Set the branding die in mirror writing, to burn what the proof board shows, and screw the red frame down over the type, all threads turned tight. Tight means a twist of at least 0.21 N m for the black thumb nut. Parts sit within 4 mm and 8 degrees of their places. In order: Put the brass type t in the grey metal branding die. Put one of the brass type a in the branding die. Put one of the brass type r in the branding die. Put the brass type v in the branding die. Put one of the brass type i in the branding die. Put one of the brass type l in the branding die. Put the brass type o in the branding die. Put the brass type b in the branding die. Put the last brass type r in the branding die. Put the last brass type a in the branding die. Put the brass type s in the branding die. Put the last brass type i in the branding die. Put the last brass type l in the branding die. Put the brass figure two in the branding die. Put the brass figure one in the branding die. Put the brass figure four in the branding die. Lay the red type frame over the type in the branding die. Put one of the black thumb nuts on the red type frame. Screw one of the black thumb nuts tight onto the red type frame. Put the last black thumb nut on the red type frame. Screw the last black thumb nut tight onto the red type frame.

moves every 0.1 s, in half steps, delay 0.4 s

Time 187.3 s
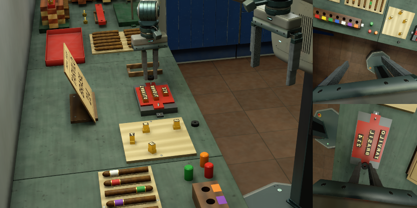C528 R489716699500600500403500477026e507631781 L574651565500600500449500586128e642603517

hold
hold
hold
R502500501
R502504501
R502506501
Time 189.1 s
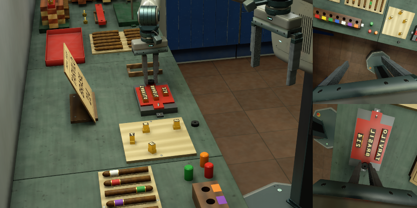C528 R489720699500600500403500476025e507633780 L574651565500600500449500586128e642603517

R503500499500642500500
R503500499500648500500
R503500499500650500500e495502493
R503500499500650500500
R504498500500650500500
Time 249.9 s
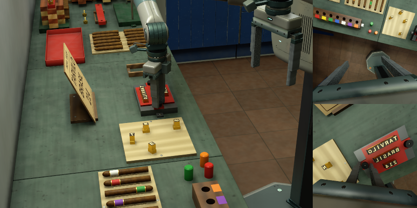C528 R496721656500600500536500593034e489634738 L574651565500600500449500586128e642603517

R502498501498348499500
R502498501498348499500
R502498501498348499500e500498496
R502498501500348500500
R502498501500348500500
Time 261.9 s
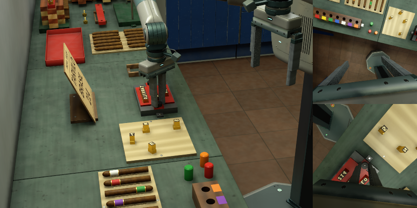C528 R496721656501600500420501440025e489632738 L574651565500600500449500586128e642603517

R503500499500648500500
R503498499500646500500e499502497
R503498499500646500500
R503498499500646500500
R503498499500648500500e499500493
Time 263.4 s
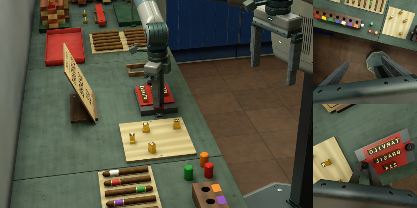C528 R496721656500600500539500592025e489634739 L574651565500600500449500586128e642603517

hold
hold
R502496501
R502484501
R502466501
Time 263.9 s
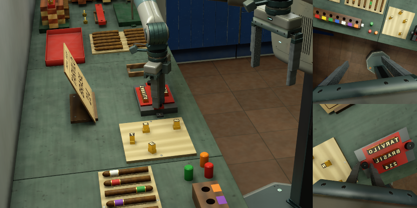C528 R496721656500600500541500591035e489634739 L574651565500600500449500586128e642603517

R502448501
R503436504500500500525
R505440512e505466512
R513444527
R524436553
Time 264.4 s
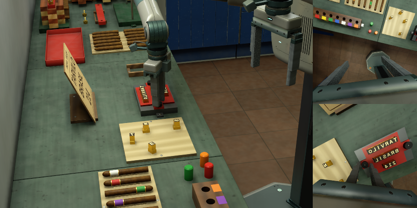C528 R496719656500600500541500591035e490633739 L574651565500600500449500586128e642603517

R537420581
R542404599
R546400606
R539416589
R529438565
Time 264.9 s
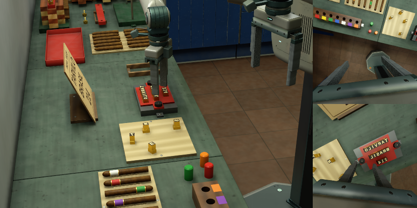C528 R498707661500600500541500591060e491627743 L574651565500600500449500586128e642602517

R518464539
hold
hold
hold
hold
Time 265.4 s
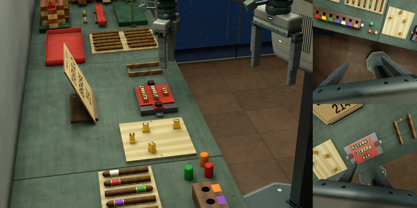C528 R505691678499600499541501591060e498621762 L574651565500600500449500586128e642602517

hold
hold
hold
hold
hold
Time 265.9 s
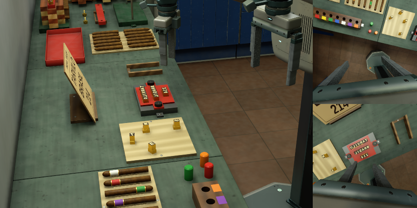C528 R506689679500600500541500591060e499621764 L574651565500600500449500586128e642602517

hold
hold
hold
hold
hold
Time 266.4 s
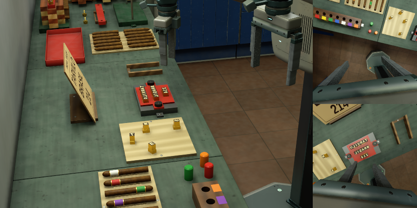C528 R506689679500600500541500591060e499621764 L574651565500600500449500586128e642602517

done
